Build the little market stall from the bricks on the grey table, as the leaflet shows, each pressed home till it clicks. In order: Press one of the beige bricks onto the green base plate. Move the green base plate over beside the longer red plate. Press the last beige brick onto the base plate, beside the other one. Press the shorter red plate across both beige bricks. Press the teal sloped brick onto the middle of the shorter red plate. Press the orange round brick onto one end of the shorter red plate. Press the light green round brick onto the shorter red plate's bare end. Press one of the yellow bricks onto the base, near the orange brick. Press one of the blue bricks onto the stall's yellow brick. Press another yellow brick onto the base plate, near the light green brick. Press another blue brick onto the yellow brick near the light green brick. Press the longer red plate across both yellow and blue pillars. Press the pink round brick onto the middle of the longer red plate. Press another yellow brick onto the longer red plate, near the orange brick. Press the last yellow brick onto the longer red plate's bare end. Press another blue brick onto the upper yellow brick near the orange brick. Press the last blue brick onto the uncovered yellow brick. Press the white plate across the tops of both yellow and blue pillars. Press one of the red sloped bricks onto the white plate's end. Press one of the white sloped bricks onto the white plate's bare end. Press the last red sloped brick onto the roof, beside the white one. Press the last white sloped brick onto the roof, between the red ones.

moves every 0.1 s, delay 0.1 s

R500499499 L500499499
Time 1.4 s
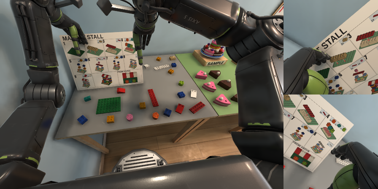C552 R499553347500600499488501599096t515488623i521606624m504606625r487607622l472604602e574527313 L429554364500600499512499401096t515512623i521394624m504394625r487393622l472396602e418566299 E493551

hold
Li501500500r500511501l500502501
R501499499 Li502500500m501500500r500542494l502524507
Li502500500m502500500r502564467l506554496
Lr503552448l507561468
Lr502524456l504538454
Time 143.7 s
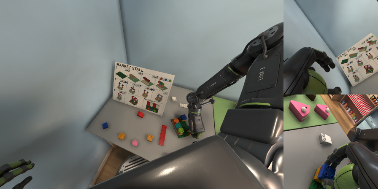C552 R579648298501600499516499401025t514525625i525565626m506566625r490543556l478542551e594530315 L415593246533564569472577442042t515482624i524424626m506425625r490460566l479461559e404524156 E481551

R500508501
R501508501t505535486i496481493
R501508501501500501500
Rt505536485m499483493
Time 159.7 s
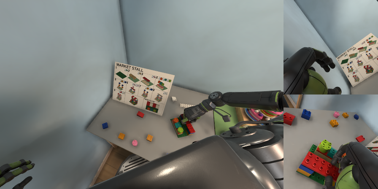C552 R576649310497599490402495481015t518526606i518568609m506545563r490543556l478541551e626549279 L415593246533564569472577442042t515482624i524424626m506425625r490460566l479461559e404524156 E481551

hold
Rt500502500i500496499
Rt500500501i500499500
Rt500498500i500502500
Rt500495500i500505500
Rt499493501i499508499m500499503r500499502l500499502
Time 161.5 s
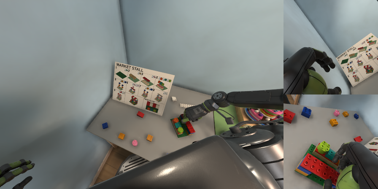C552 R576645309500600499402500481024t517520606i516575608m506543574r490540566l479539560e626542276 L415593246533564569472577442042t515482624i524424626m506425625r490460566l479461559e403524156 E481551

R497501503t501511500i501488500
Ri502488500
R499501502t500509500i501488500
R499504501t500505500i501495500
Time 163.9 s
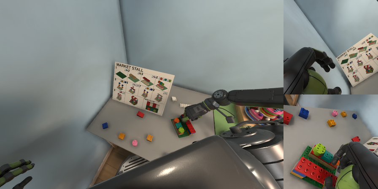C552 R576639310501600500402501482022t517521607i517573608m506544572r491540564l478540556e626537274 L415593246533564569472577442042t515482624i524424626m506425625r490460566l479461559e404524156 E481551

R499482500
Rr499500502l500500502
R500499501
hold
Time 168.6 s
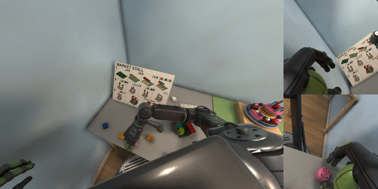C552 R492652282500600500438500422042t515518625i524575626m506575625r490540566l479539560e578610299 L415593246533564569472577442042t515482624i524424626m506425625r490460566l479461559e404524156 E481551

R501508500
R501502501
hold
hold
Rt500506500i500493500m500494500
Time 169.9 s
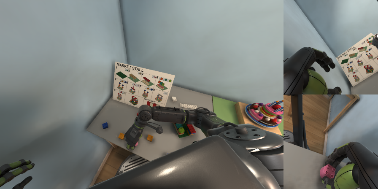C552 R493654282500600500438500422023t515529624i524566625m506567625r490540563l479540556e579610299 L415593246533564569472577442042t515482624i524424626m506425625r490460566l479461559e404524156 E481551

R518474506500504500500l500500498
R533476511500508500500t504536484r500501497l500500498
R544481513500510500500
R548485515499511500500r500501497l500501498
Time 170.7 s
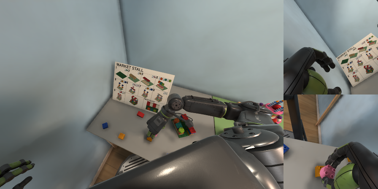C552 R526638293500600500418500442023t515528624i523566625m506567625r490541557l478541552e615581289 L415593246533564569472577442042t515482624i524424626m506425625r490460566l479461559e404524156 E481551

R550493517500512500500
R550494517499512500500
R551495517499512499500
R551496518500512499500
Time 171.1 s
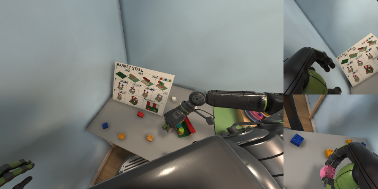C552 R549635300500600500409499458023t515528624i523566625m506567625r490542556l478542551e625551281 L415593246533564569472577442042t515482624i524424626m506425625r490460566l479461559e404525156 E481551

R551497518500512500500
R550498518500512500500
R546500516500511500500
R540504513500510500500
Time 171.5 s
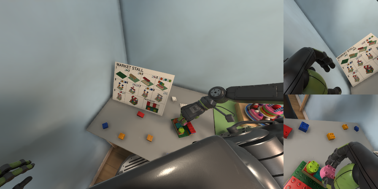C552 R571634307499600500403500475023t515528624i523566625m506567625r490542556l478542551e625534275 L415593246533564569472577442042t515482624i524424626m506425625r490460566l479461559e404524156 E481551

R525511509
R510516505
R502512502499500499500
hold
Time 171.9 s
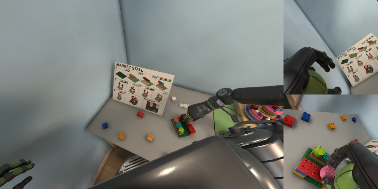C552 R578639309500600500402500480023t515528624i523566625m506567625r490542556l478542551e625536275 L415593246533564569472577442042t515482624i524424626m506425625r490460566l479461559e403524156 E481551

hold
hold
hold
hold
R498499501
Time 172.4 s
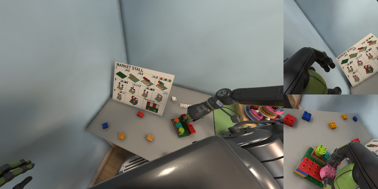C552 R578639309500600500402500480023t515528624i523566625m506567625r490542556l478542551e626536275 L415593246533564569472577442042t515482624i524424626m506425625r490460566l479461559e404524156 E481551

hold
hold
R499500501
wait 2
R500501502
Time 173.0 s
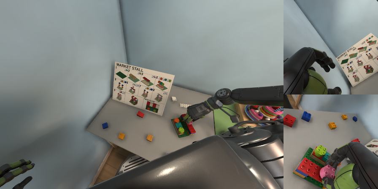C552 R577639309500600500402500480023t515528624i523566625m506567625r490542556l478542551e626537275 L415593246533564569472577442042t515482624i524424626m506425625r490460566l479461559e404524156 E481551

R501502502499499499500
R501503501499498499500t503536484i498480493r500501500
R500503501
hold
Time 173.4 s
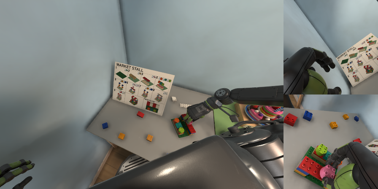C552 R578641309501600499402501478023t514528624i524565625m506567625r490543556l478542551e626538276 L415593246533564569472577442042t515482624i524424626m506425625r490460566l479461559e404524156 E481551

hold
hold
R499500500500503500500
R499500500500506499500
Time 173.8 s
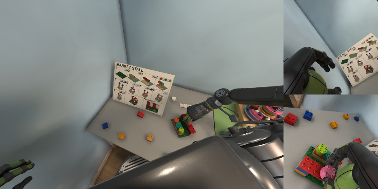C552 R578641309501600499402501480023t514528624i525565625m506567625r490543556l478542551e626538275 L415593246533564569472577442042t515482624i524424626m506425625r490460566l479461559e404524156 E481551

R499501501
R499503500
R500507500
R500509500499500500500
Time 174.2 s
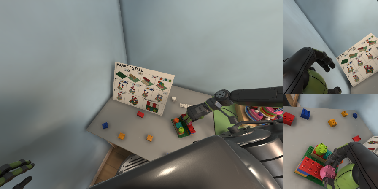C552 R578642309502600499401501483023t514528624i525565625m506567625r490543556l478542551e626538275 L415593246533564569472577442042t515482624i524424626m506425625r490460566l479461559e404524156 E481551

R500509500
R500509500
R501509500t506537483m500482493
R501508500
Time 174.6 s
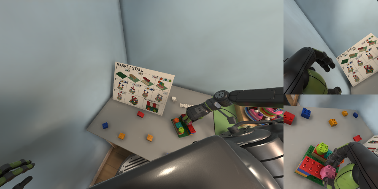C551 R578643310502600499401501483023t514528624i525564625m506566624r490543556l478542551e626539276 L415593247533564569472577442042t515482624i524424626m506425625r490460566l479461559e404525157 E481551

R501505501
R500502501
R500501500500500500500
hold
hold
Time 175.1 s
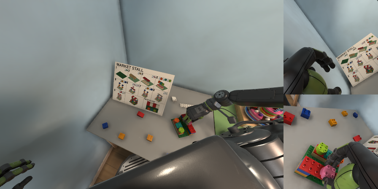C552 R578642309501600499401501483023t514528624i525565625m507567624r490543556l478542551e626539276 L415593247533564569472577442042t515482624i524424626m506425625r490460566l479461559e403525156 E481551

R500501500t503529489i497486495m499486495
R500500501t501510498i499495499m500495499
R500499501t500499500i500501500m500501500
R500497501t500497500i500503500m500503500
R499488500t500496500i500505500m500505500
R495480499500499500500t501491500i499509500m500510500r500500503l500499504
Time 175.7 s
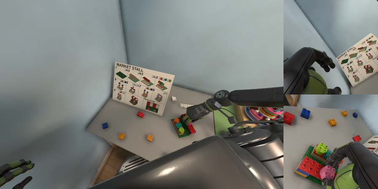C552 R578641309501600499401501483029t514525624i525567625m507569625r490543556l478542551e626537275 L415593246533564569472577442042t515482624i524424626m506425625r490460566l479461559e404524156 E481551

R481481494500492500500t501493500m500506500r500499504l500499503
R466488489500484500500m500502500r500498507l501498506
R456495486500479500500t500499500r500499504l500500503
R452500486500478501500r499501504l500501503
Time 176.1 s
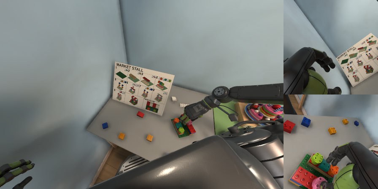C552 R568635306502600499405501468043t515518624i524575625m507576625r490541561l478540555e625539277 L415593246533564569472577442042t515482624i524424626m506425625r490460566l479461559e404525156 E481551

R451504485500478501500t500501500r500500502l500500502
R452506485500478501500r500500502
R453507486500478500500i500499500
R452508487501479500500r500499501l501500501
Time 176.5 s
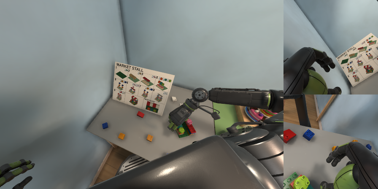C552 R546637299501600499421500438042t515518624i524576625m507575625r490541564l478540558e622568285 L415593246533564569472577442042t515482624i524424626m506425625r490460566l479461559e404524156 E481551

R452510486501479500500r500499501l501500501
R453512486500478501500
R456513487500480501500r500500501l500499501
R460513488500482500500
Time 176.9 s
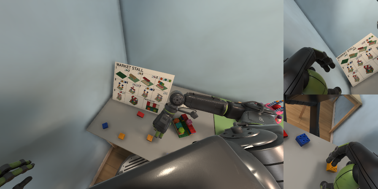C552 R526642293500600500445500416041t515518624i524575625m507575625r490540565l479540559e603595294 L415593246533564569472577442042t515482624i524424626m506425625r490460566l479461559e404524156 E481551

R472512491500487500500
R484512495500493501500
R494507498500497501500
R499502500
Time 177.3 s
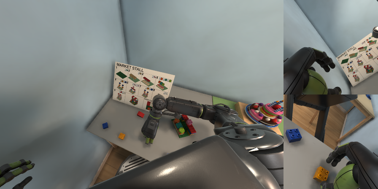C552 R515648289500600500460500408041t515518624i524575625m507575625r490541566l478539560e593602298 L415593246533564569472577442042t515482624i524424626m506425625r490460566l479461559e404524156 E481551

hold
hold
hold
hold
hold
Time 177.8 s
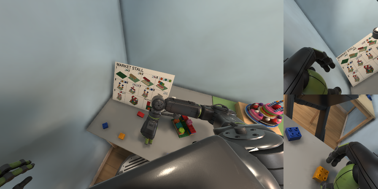C552 R515648289500600500460500408041t515518624i524575625m507575625r490541566l478539560e593602298 L415593246533564569472577442042t515482624i524424626m506425625r490460566l479461559e404524156 E481551

R501500500
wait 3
R501508501
R500516501500501500500
R500518501
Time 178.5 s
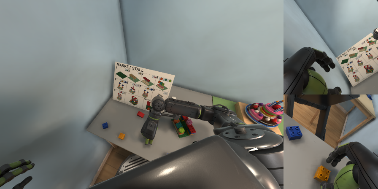C552 R515651289500600500459500409041t515518624i524575625m507575625r490541566l478539560e593603297 L415593246533564569472577442042t515482624i524424626m506425625r490460566l479461559e404524156 E481551

R500515501
R500508500
hold
hold
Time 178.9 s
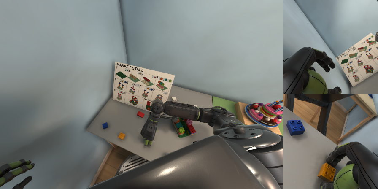C552 R515656289500600500459500409041t515518624i524575625m507575625r490541566l478539560e593604296 L415593246533564569472577442042t515482624i524424626m506425625r490460566l479461559e404524156 E481551

R501500501
Rt500505500i500494500m500495500
Rt500512500i500488500m500489500
Ri500488500m500489500
Rt500509500i500495500m500495500
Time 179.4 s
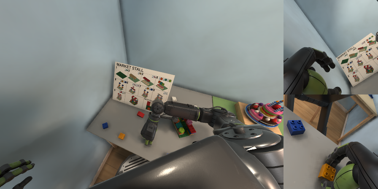C552 R515656289500600500459500409028t515524625i525567626m507568626r490541566l478539560e593604296 L415593246533564569472577442042t515482624i524424626m506425625r490460566l479461559e404524156 E481551

Rt501507498i499497499m499498499
R500500501t502522493i498490497m499491496r500500497l501501498
Rt504535485i497483493m499484492
Rt504537484i497480493m499482492r500500497l501500497
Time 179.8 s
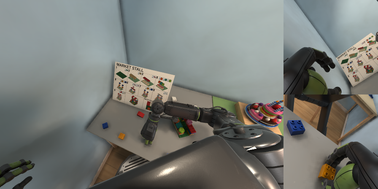C552 R515656289500600500459500409026t515526624i524567626m506568625r490541564l479540558e593604296 L415593246533564569472577442042t515482624i524424626m506425625r490460566l479461559e404524156 E481551

R501498501t504538484i497478492m499480492r500500497l500500498
R501487501r500500497l500500498
R504476502500501500500m499481492r500500497l500500498
R517472509500507500500r500500497l501501498
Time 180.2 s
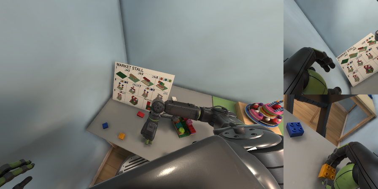C552 R516650289500600500459500409025t515526624i524566625m506567625r490540561l479540555e594603297 L415593246533564569472577442042t515482624i524424626m506425625r490460566l479461559e404524156 E481551

R531474517499514500500
R541478521499518500500t505538483r500501497l500501498
R545482524499520501500
R546485525500521501500
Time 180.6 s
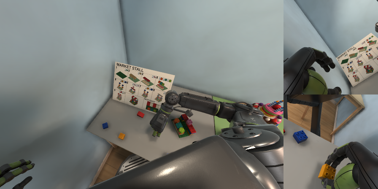C552 R532640298500600500437499422025t515526624i524566625m506567625r490541558l479541553e612586291 L415593246533564569472577442042t515482624i524424626m506425625r490460566l479461559e404524156 E481551

R547487526500521500500r499501498l500501498
R547490526499521499500
R547492526499522500500
R547493526500522500500
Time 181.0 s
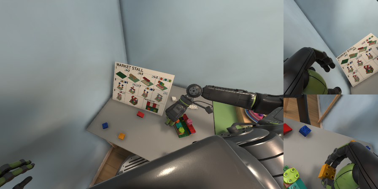C552 R552636309499600499415499447025t515526624i524566625m506567625r490542556l478542551e624559282 L415593246533564569472577442042t515482624i524424626m506425625r490460566l479461559e404524156 E481551

R547495527500522500500
R545498525499521500500
R540502522500520500500
R525510515500512500500
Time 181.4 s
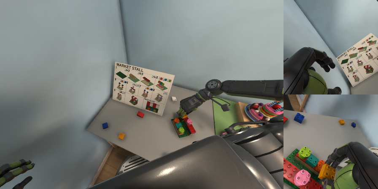C552 R572635319499600500403499476025t515526624i524566625m506567625r490542556l478542551e625541279 L415593246533564569472577442042t515482624i524424626m506425625r490460566l479461559e404524156 E481551

R510516507
R502512502
R500504501500500499500
hold
